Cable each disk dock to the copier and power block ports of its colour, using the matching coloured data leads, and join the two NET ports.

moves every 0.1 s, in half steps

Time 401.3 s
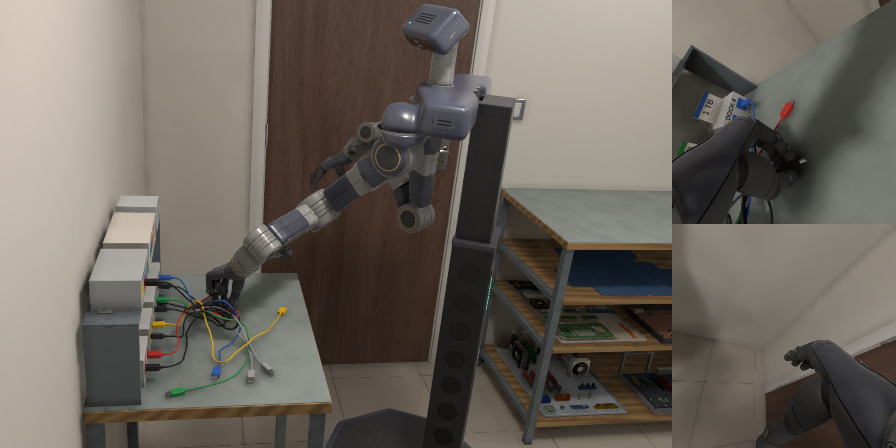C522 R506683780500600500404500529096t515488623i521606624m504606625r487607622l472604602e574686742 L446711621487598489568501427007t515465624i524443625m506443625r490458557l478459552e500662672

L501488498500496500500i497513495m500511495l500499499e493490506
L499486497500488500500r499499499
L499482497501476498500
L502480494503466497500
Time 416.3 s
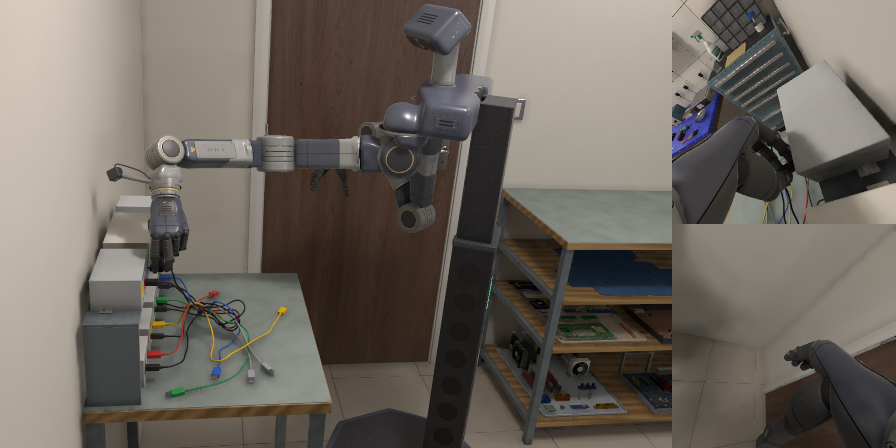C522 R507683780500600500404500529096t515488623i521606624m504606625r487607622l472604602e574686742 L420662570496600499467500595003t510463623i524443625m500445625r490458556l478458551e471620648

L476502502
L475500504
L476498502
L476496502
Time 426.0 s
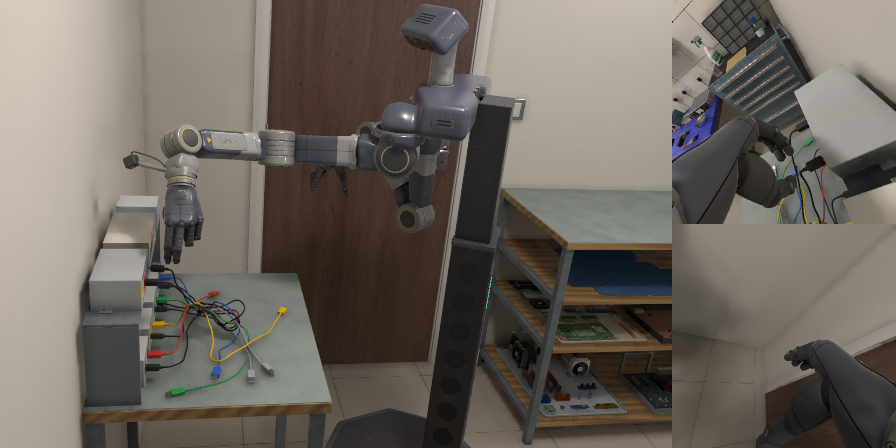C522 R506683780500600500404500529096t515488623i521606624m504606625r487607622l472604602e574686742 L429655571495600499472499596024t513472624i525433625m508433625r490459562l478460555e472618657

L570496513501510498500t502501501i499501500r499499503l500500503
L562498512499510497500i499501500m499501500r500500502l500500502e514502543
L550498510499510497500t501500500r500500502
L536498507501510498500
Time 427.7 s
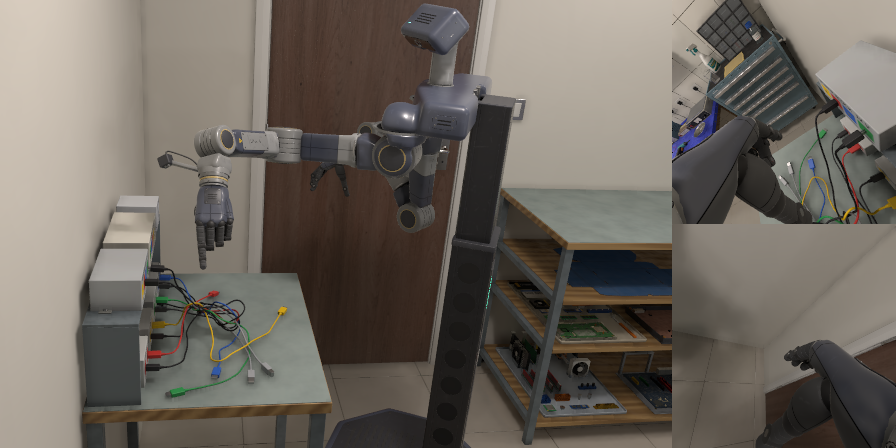C522 R506683780500600500404500529096t515488623i521606624m504606625r487607622l472604602e575686742 L442655573497600500481500598069t515512623i516398625m506457578r490459566l478461559e475619668

hold
hold
L500498500496500516500t500487502i500510502
L496498500493498530500t500481502i500516502
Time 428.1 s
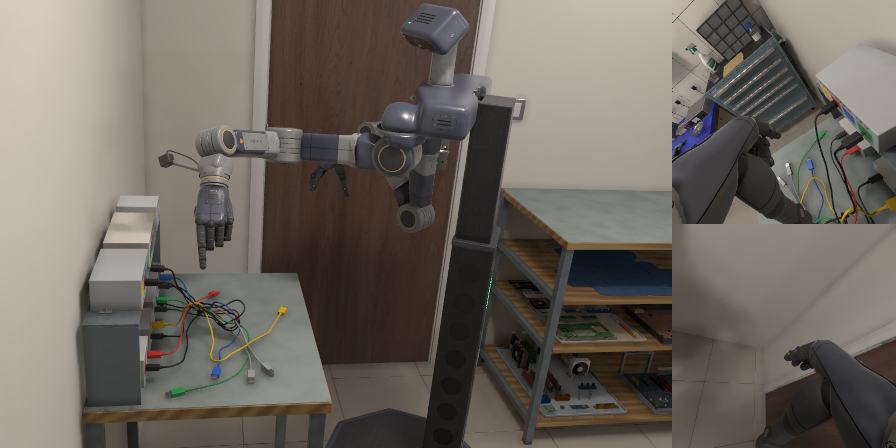C522 R506683780500600500404500529096t515488623i521606624m504606625r487607622l472604602e575686742 L442655573492600499481500598069t515510623i515397624m506456575r490459566l478461559e476619669

L495500502494498534500i500515501
L494502500494498534500t500487500i500511500e514508526
L492504499492496533500t500487500i500510500
L492506499491496535500t500486500i500511500
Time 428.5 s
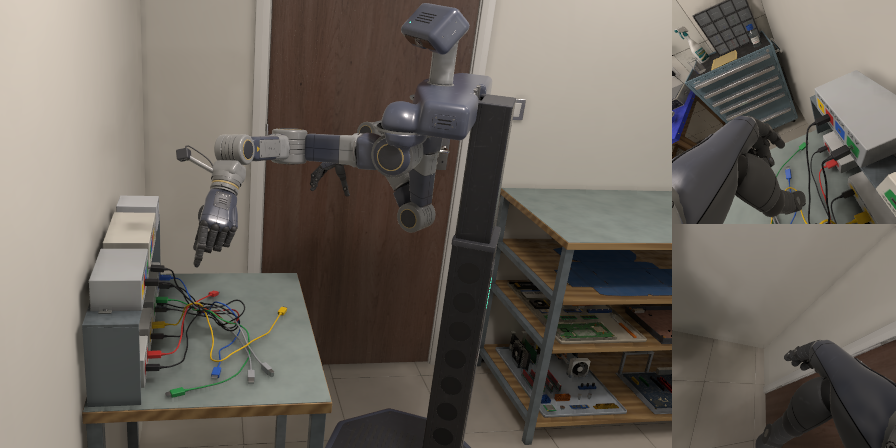C522 R506683780500600500404500529096t515488623i521606624m504606625r487607622l472604602e575686742 L439655573470595494480500598042t515492624i515413626m506456575r490459566l478461559e479621675

L494508498494498534500t500488500i500511500e514514524
L494506498492498533500t500491500i500512500e514514520
L494506500492496533500t500492500i500513500
L494508500492496533500t500501500i500502500
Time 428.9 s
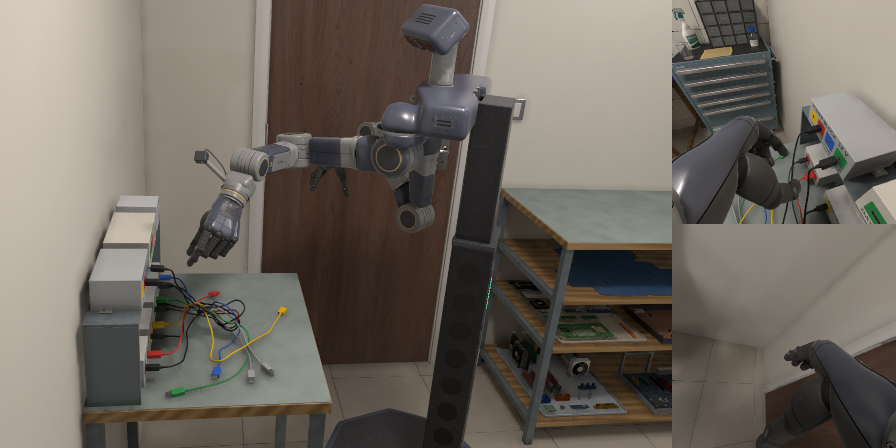C522 R506683780500600500404500529096t515488623i521606624m504606625r487607622l472604602e574686742 L436656573444582487477500597019t515477625i515429626m506456574r490459566l478461559e482625680

L492508497491498535500t501492498i501510497m500500499r500500499l501500499
L492510497491498535500t500498500i500503500m501500500r500501500l501500500
L492510497492498533500t499496500
L492508499493498531500t499501500i499499500
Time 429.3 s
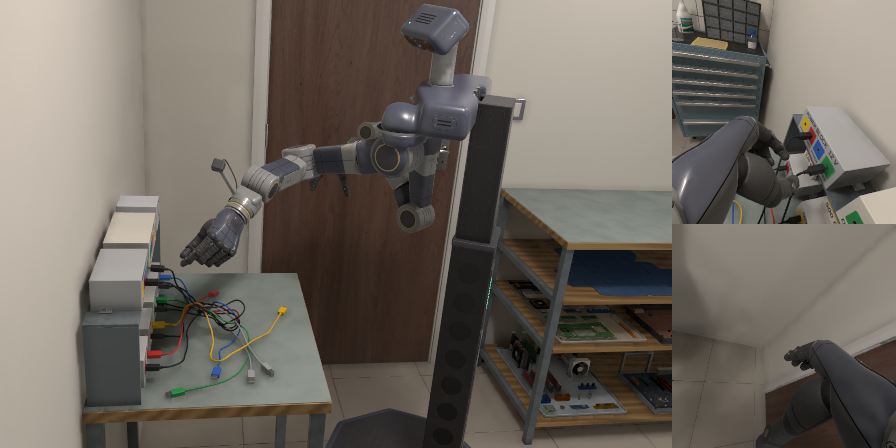C522 R506683780500600500404500529096t515488623i521606624m504606625r487607622l472604602e574686742 L433658572425563481475500597012t515473624i516435626m507456574r490460566l479461559e487635682

L490508498494498521500t501485496i502514495m500500498r500499498l500500499
L490506498498498512500t500499500i499500500m499500500r500499500l500500501
L494502498
Lr500500501l500500501
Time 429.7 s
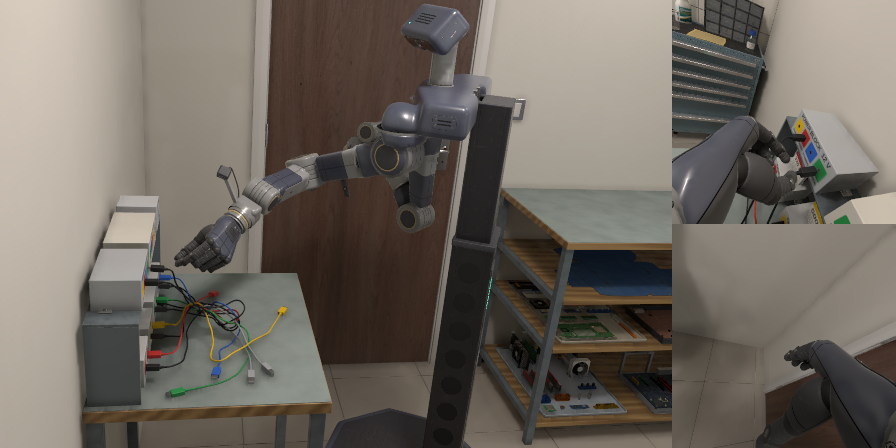C522 R506683780500600500404500529096t515488623i521606624m504606625r487607622l472604602e574686742 L430659572419554478474500597007t515469623i515438625m506456574r490459566l479461560e489640682

hold
Li500499500
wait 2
L500500500
L492506499
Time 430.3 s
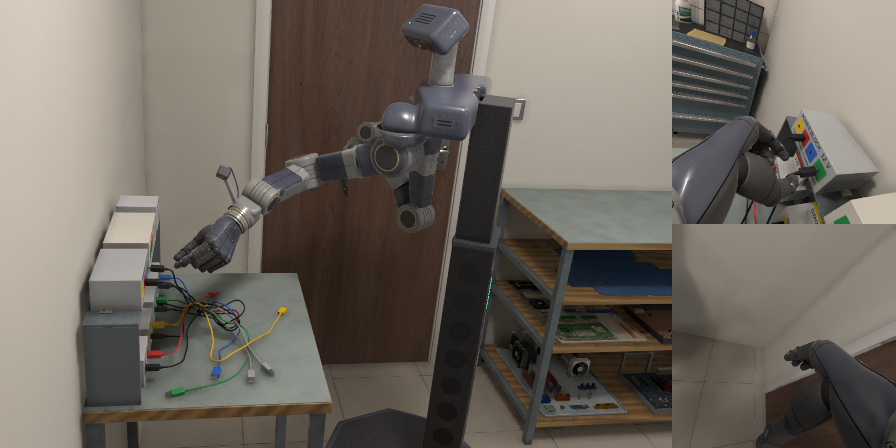C522 R506683780500600500404500529096t515488623i521606624m504606625r487607622l472604602e574686742 L430659572419554478474500597011t515472624i515435625m506456574r490460566l479461560e489640682

L484510496499500502500
L479514494
L477516494
L486510497
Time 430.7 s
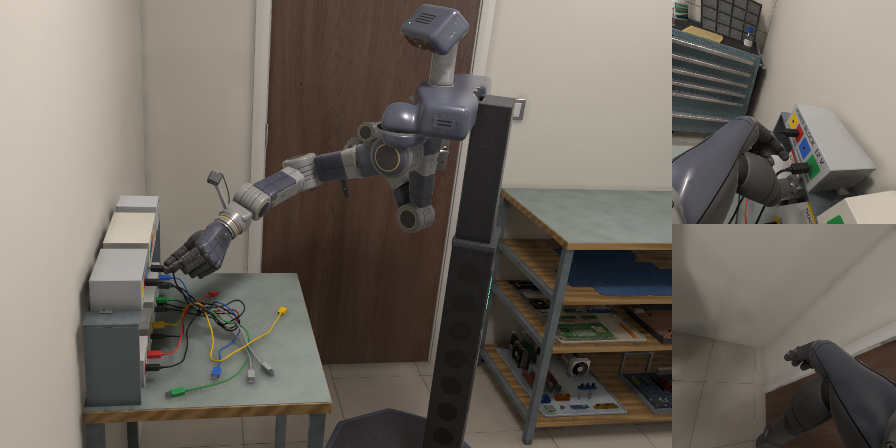C522 R506683780500600500404500529096t515488623i521606624m504606625r487607622l472604602e574686742 L425663571418554478474500597011t515472624i515435625m506456574r490460566l479461560e488640680

hold
hold
hold
L504500501500490500500t500496500i500504500
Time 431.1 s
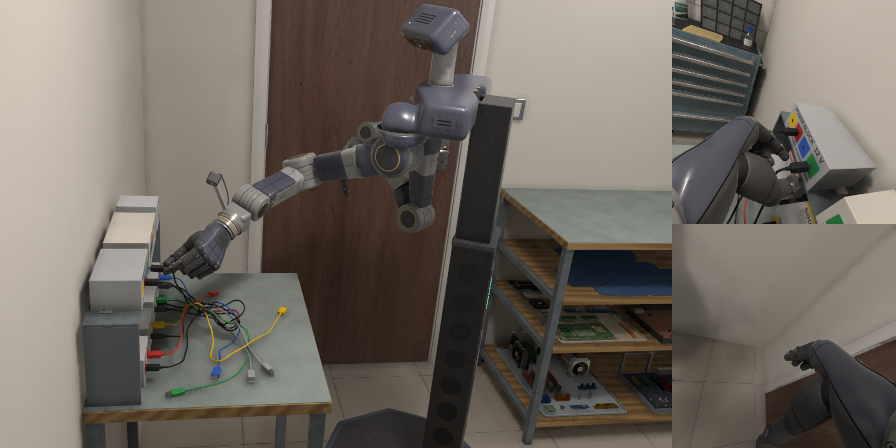C522 R507683780500600500404500529096t515488623i521606624m504606625r487607622l472604602e574686742 L425663570419554477473500596011t515472624i515435625m506456574r490460566l479461560e488639680

L502500505501480498500t500495500i500505500
L499498508i500505500
Lt500496500i501505500
Lt500496500i501505500
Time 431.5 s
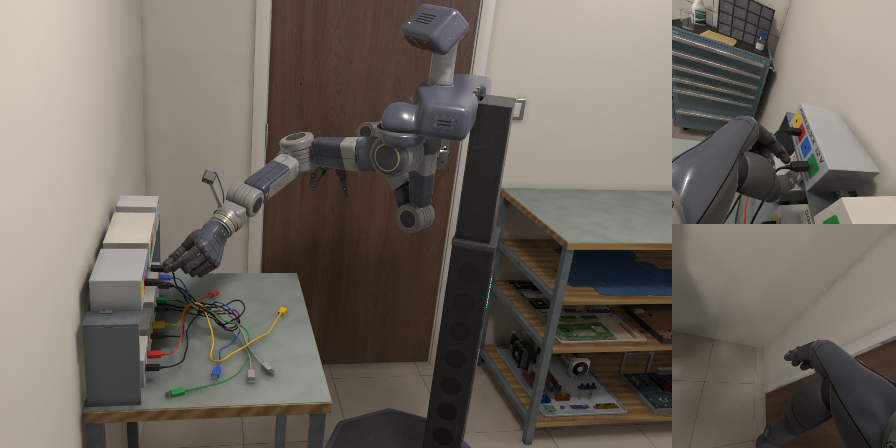C522 R506683780500600500404500529096t515488623i521606624m504606625r487607622l472604602e574686742 L425663572421554471466500594002t515466624i516441626m506456574r490460566l479461560e485627683

Lt500496500i500502500
L505500493500508500500t500496500i500499500
L503500491500518500500t500496500
L502498494499516502500t500498499i500505499
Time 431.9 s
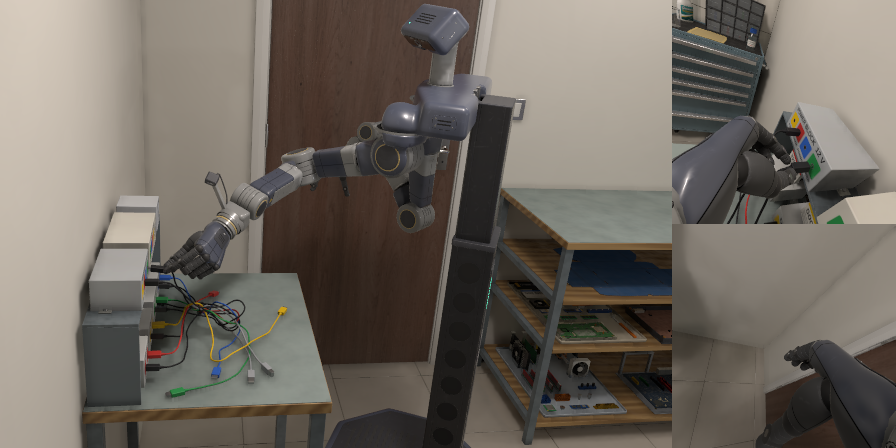C522 R506683780500600500404500529096t515488623i521606624m504606625r487607622l472604602e574686742 L425663570419554477473500596000t515462625i516441626m506456574r490460566l479461560e487636681

L501498498t501494498i501509498m500500498r500500498l500500498
Lm500500497r500500497l501500497
L499498502500500500500t501494498i501508497
Lm500500497r500500497l501500497
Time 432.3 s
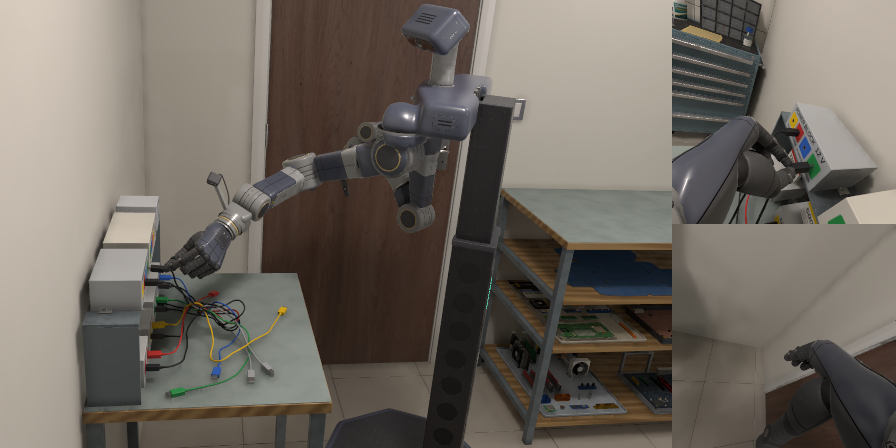C522 R507683780500600500404500529096t515488623i521606624m504606625r487607622l472604602e574686742 L425663571419554478474500597000t515461624i516447625m506456571r490460563l479461557e488639680

Lm500500497r500500497
Li501505499m500500497
L498498499r499499498l500499499
L496498500r499499500
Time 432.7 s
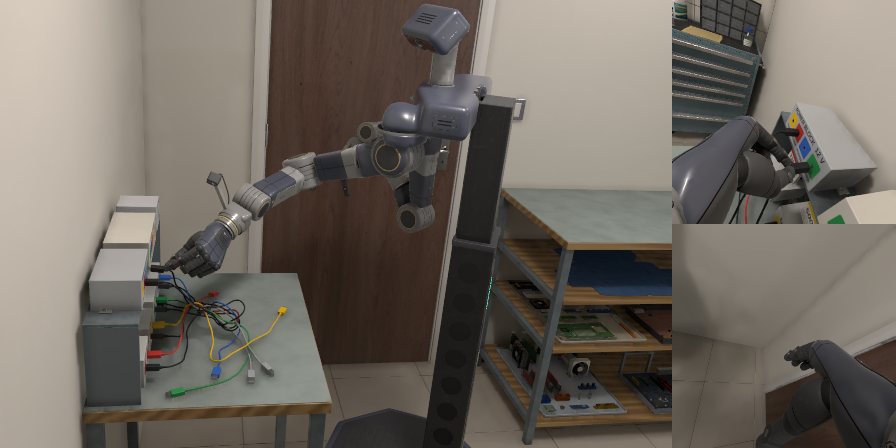C522 R507683780500600500404500529096t515488623i521606624m504606625r487607622l472604602e574686742 L425662570419554478474500597000t515460623i517448625m506456568r490459561l479460555e488639680

L489498502
L483500505t501495499i501505498
L481500506t501494499i501506498
L479500505t501493498i501507497r500500499
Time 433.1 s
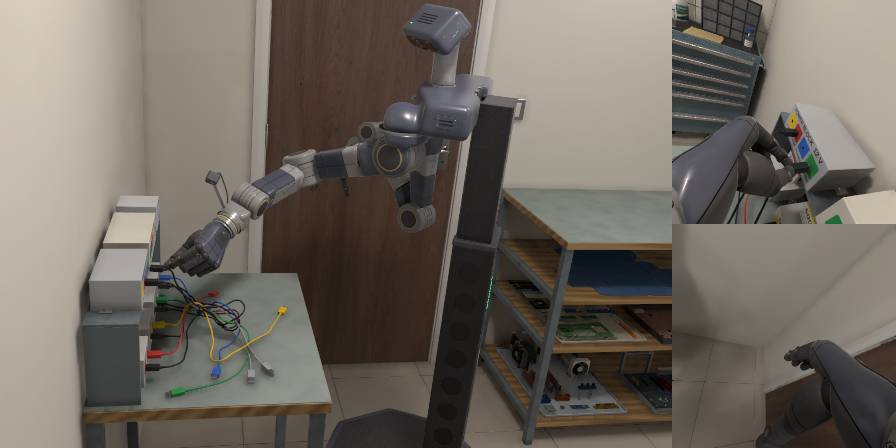C522 R507683780500600500404500529096t515488623i521606624m504606625r487607622l472604602e574686742 L425662571419554478474500596000t515459623i517448625m506456568r490459561l479460555e487637680

L479504505t502492497i502509496m500500499
L479506505t502491497i502511496l500499499
L477504504t502491497i502512496m500500498r500499498
L478502502t502490496i503513495l500499498
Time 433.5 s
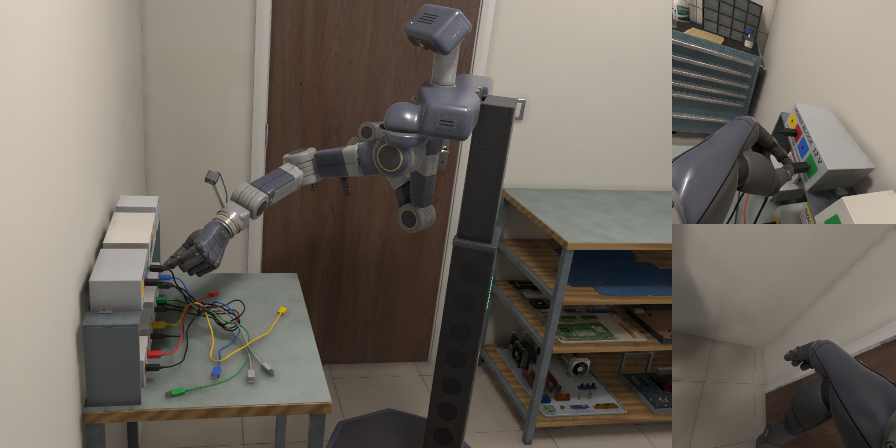C522 R507683780500600500404500529096t515488623i521606624m504606625r487607622l472604602e574686742 L425662571419554477473501596000t515457623i517447625m506456567r490459560l478459554e487636681

Lt502489496i503514494m500499498r500499498
L475504504t502488495i503516493
Lt502487495i502517493m500499498r500499498l500500499
Lt501485494i501518492
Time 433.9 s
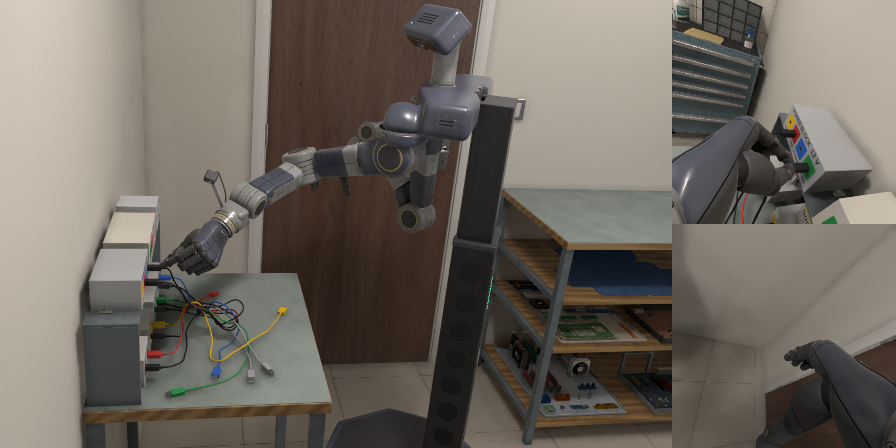C522 R507683780500600500404500529096t515488623i521606624m504606625r487607622l472604602e574686742 L424661571419554477473501596000t515456622i517448625m506455565r490458557l478459552e486636680

L481508506m500500498l500500499
hold
L485510505
L493504502t502493497i502511495m500500502r500501501l501500501
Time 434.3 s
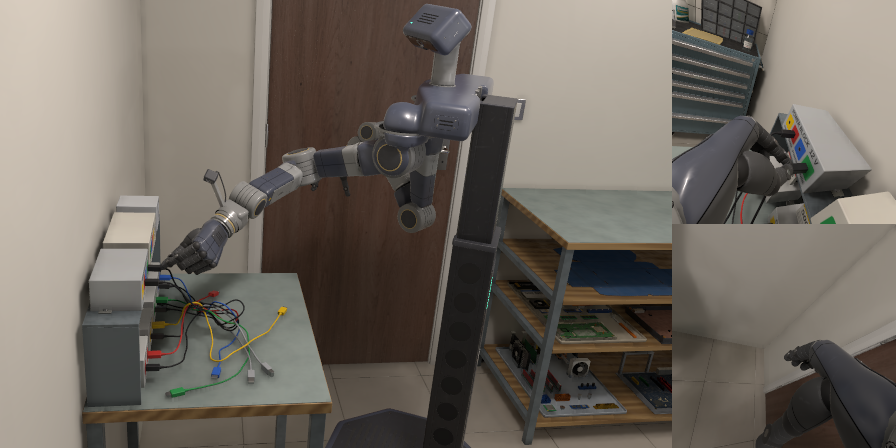C522 R507683780500600500404500529096t515488623i521606624m504606625r487607622l472604602e574686742 L424661571419553477473501596000t514456622i516447625m506455563r490457557l478459552e486636680

L500500500t502506500i500498498m500501506r500501504l500500503
L507504498t501514502i499489500m500500507r500502508l501502507
L511508500t501514502i499488501m500501504
Li498488502m500500502l500501502
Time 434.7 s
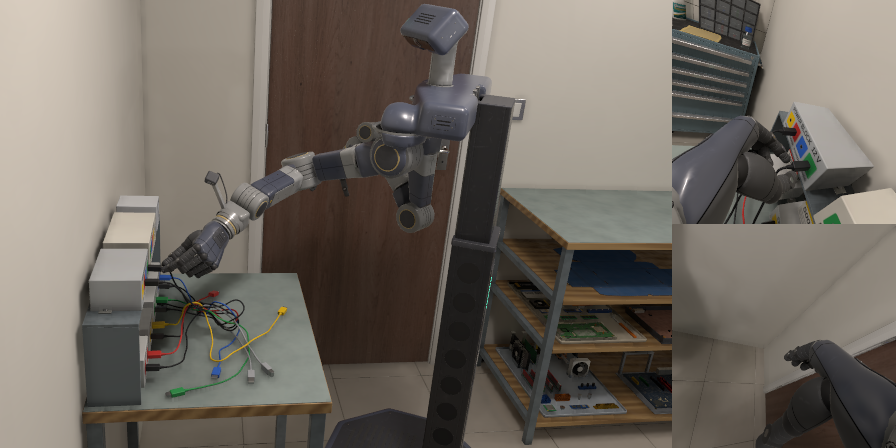C522 R506683780500600500404500529096t515488623i521606624m504606625r487607622l472604602e574686742 L424662571419554479475500597007t515469624i516437625m506456570r490460564l479461558e487639680

L507500498i499495500m500500502r500500502l500500502
Lm500500502
Lm500500502r500500501
Lm500500502
hold
